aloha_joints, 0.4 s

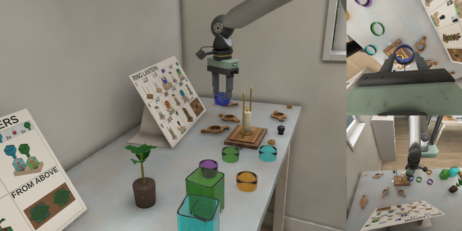R joints 55 36 42 92 -27 62 -66, 536 -237 190, 1 0 -100, 87 -50 1, 57. Torso joints 467. Base. Camera 209 742 489, 45 -83 -34, -89 -46 -6
[0.959, 0.630, 0.740, 1.601, -0.466, 1.087, -1.144, 0.52, 0.467, 0.000, 0.000, 0.000]

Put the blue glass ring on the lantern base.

[1.108, 0.499, 0.757, 1.606, -0.361, 1.184, -1.232, 0.48, 0.467, 0.000, 0.000, 0.000]
